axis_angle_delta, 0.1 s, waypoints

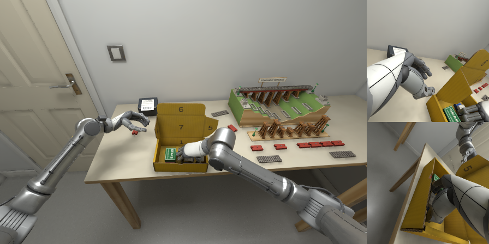R 550 -45 869, 21 -1 -98, 20 98 3, 56, tips 14 20 133, 24 93 135, 7 93 135, -11 95 131. L 675 166 989, -7 -87 -48, -99 11 -7, 31, tips 15 -27 134, 25 -74 135, 7 -75 136, -11 -75 131. Base. Camera 137 0 1480, 75 -2 -66, -2 -100 0

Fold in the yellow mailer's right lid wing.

right position: 0.0 -0.4 -0.9; rotation: -0.86 0.49 -0.13 0.7; gripper: 6.8; thumb: -0.2 -1.0 0.1; index: 0.1 0.0 0.0; middle: 0.0 -0.1 0.0; ring: 0.0 0.0 0.0
left position: 0.1 0.0 -0.1; rotation: 0.22 0.23 0.95 0.2; gripper: 3.1; thumb: 0.0 -0.1 -0.1; index: 0.0 0.0 0.0; middle: 0.0 0.2 -0.2; ring: 0.0 0.0 0.0
base: 0.0 0.0 0.0
